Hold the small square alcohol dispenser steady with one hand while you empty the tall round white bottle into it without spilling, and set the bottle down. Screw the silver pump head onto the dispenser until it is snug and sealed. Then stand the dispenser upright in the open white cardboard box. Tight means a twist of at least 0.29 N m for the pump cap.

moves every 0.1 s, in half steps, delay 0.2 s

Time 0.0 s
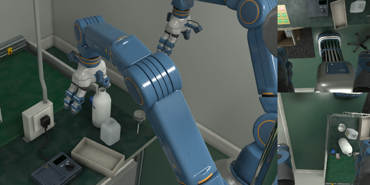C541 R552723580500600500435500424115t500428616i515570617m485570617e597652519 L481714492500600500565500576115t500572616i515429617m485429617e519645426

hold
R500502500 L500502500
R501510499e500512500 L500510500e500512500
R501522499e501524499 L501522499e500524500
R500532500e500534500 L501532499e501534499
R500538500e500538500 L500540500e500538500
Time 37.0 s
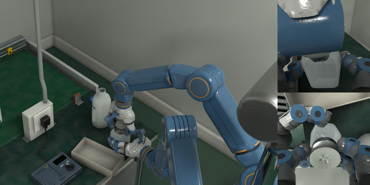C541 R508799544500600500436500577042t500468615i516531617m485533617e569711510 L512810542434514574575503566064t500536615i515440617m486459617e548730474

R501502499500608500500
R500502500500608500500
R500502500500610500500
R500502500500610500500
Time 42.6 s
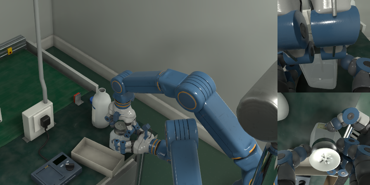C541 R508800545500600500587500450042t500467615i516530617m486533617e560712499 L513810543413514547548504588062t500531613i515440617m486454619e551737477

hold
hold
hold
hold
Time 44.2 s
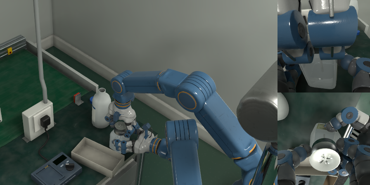C541 R508800545500600500587500450042t500467615i516530617m486534617e560712499 L513810543412514545546503589062t500531613i515440617m486454619e552738478

Rt501513495i494490496m499487496 Lt500505503i500505501m499505499
Rt500503499i498498499m500497499 Li500507501m499498499
Rt500499500i500501500m500501500 Lt500504502m499498499
Rt500499500i500501500 Li500505500m499498499
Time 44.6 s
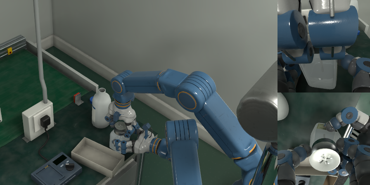C541 R508800545500600500587500450042t500467615i516530617m485534617e560712499 L513810543412514545546503589064t500534615i515442617m486453619e552738478

Rt500498500i500501500m501501500 Li500504500
Rt500498500i499502500m501502500 Li500504500
Rt500493500i499509500m500507500 Li500505500
Rt500490500i498514500m500511500 Li500505500
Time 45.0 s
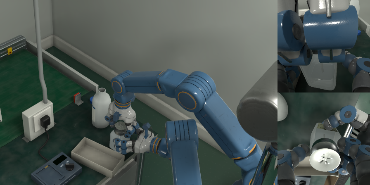C541 R508800545500600500586500448047t500464615i517532617m485536617e560712499 L513810544411514544544503590064t500536616i515448618m485450618e552738478

Rt500492500i499511500m500508500 Li500505500
Ri499506500m499503500 Li500505500
Ri500502500 Li500505500
Lt500495499i500504500m499504500
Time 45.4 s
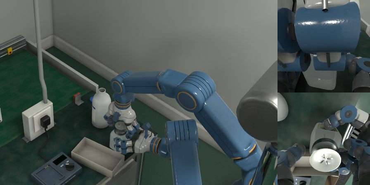C541 R508800545500600500586500448064t500456616i515543617m485544617e560712499 L513810543411514543544503590062t500536616i515453617m485451617e552738478

R500494500 Lt500487496i500510499m500511499
R501480499e501494490 Lt500480492i500516497m500517498
R503462500e500488480 Lt500481492i500517497m500517498
R507446504e501484476 Lt500480491i499519496m500519497
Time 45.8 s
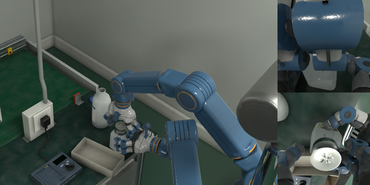C541 R508799545500600500586500448066t500455615i515544617m485544617e560711499 L513810544411514543544503590057t500533615i516455617m485453617e552738478

R518440513e513480484
R545450528
R567462543
R578470552
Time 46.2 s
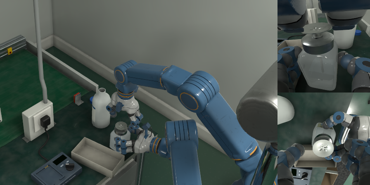C541 R511788547500600500586500448066t500455615i515544617m485544617e561708495 L513810543411514543544503590055t500532615i516455617m485454617e552738478

R575474549
R567478541
R554482534
R541486527
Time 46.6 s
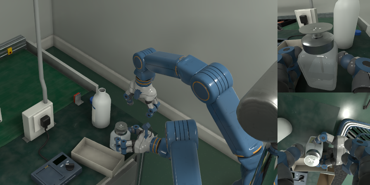C541 R527781558500600500586500448066t500455615i515544617m484544617e570702499 L513810544411514543544503590055t500532615i516455617m485454617e552738478

R527490518
R514494508
hold
hold
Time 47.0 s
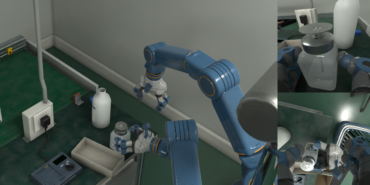C541 R535779563500600500586500448066t500455615i515544617m484544617e575700501 L513810543411514543544503590055t500532615i515455617m484454617e552738478

hold
hold
hold
hold
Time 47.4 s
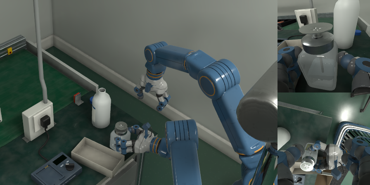C541 R535779563500600500586500448066t500455615i515544617m484544617e576700501 L513810543411514543544503590055t500532615i515455617m484454617e552738478

hold
Lm502518498
hold
hold
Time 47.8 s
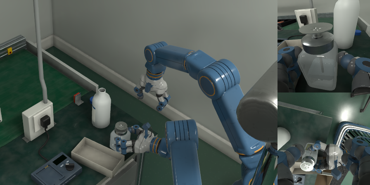C541 R535779563500600500586500448066t500455615i515544617m484544617e575700501 L513810543411514543544503590055t500532615i515455617m485454617e552738478

hold
hold
hold
hold
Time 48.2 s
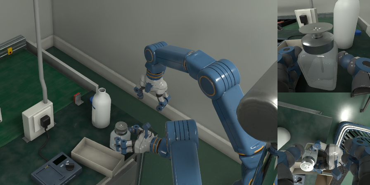C541 R535779563500600500586500448066t500455615i515544617m484544617e575700501 L513810543411514543544503590055t500532615i516455617m485454617e552738478

hold
hold
hold
hold
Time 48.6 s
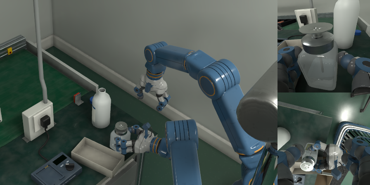C541 R535779563500600500586500448066t500455615i515544617m484544617e575700501 L513810543411514543544503590055t500532615i516455617m485454617e552738478

hold
hold
hold
hold
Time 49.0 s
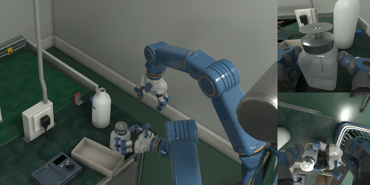C541 R535779563500600500586500448066t500455615i515544617m484544617e575700501 L513810543411514543544503590055t500532615i516455617m485454617e552738478

hold
hold
hold
hold
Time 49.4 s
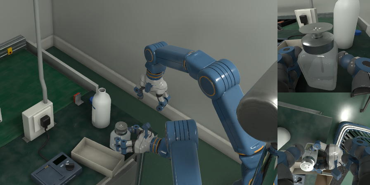C541 R535779563500600500586500448066t500455615i515544617m484544617e575700501 L513810543411514543544503590055t500532615i516455617m485454617e552738478

hold
hold
hold
hold
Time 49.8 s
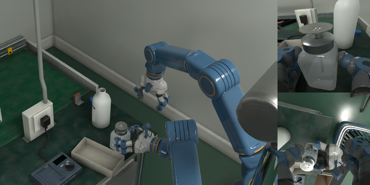C541 R535779563500600500586500448066t500455615i515544617m484544617e575700501 L513810543411514543544503590055t500532615i516455617m485454617e552738478

hold
hold
hold
hold
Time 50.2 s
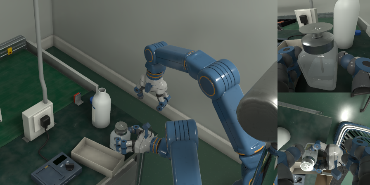C541 R535779563500600500586500448066t500455615i515544617m484544617e575700501 L513810543411514543544503590055t500532615i516455617m485454617e552738478

hold
hold
hold
hold
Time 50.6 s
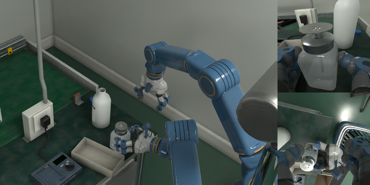C541 R535779563500600500586500448066t500455615i515544617m484544617e575700501 L513810543411514543544503590055t500532615i516455617m485454617e552738478

hold
hold
hold
hold
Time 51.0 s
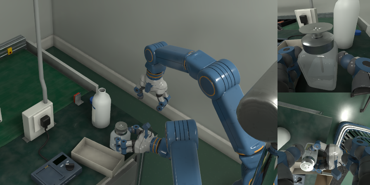C541 R535779563500600500586500448066t500455615i515544617m484544617e575700501 L513810544411514543544503590055t500532615i516455617m485454617e552738478

hold
hold
hold
hold
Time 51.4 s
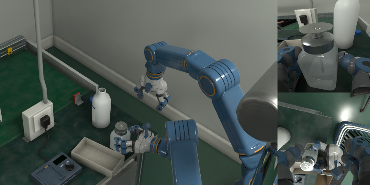C541 R535779563500600500586500448066t500455615i515544617m484544617e575700501 L513810544411514543544503590055t500532615i516455617m485454617e552738478

hold
hold
hold
hold
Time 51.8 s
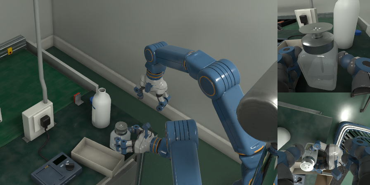C541 R535779563500600500586500448066t500455615i515544617m484544617e575700501 L513810544411514543544503590055t500532615i516455617m485454617e552738478

hold
hold
Lt500481492i498519497m503518497
hold
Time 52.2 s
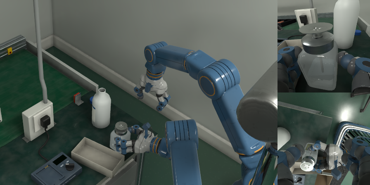C541 R535779563500600500586500448066t500455615i515544617m484544617e575700501 L513810544411514543544503590055t500532615i516455617m485454617e552738478

hold
hold
hold
hold
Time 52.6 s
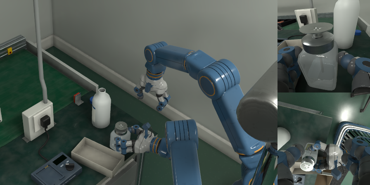C541 R535779563500600500586500448066t500455615i515544617m484544617e575700501 L513810543411514543544503590055t500533615i516456617m485454617e552738478

hold
hold
hold
hold
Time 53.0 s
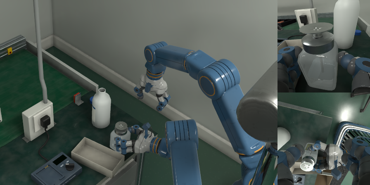C541 R535779563500600500586500448066t500455615i515544617m484544617e575700501 L513810543411514543544503590055t500533615i516456617m485454617e552738478

hold
hold
hold
hold
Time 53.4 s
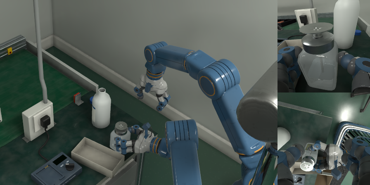C541 R535779563500600500586500448066t500455615i515544617m484544617e575700501 L513810543411514543544503590055t500533615i516456617m485454617e552738478

hold
hold
hold
hold
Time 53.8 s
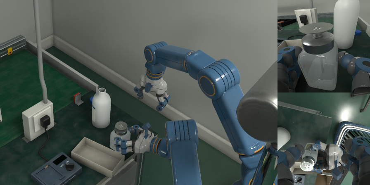C541 R535779563500600500586500448066t500455615i515544617m484544617e575700501 L513810543411514543544503590055t500533615i516456617m485454617e552738478

hold
hold
hold
hold
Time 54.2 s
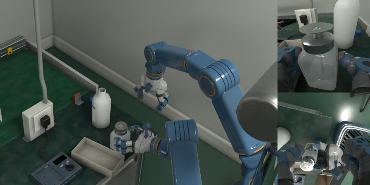C541 R535779563500600500586500448066t500455615i515544617m484544617e575700501 L513810543411514543544503590055t500533615i516456617m485454617e552738478

hold
hold
hold
hold
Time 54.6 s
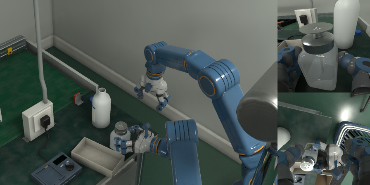C541 R535779563500600500586500448066t500455615i515544617m484544617e575700501 L513810543411514543544503590055t500533615i516456617m485454617e552738478

hold
hold
hold
hold
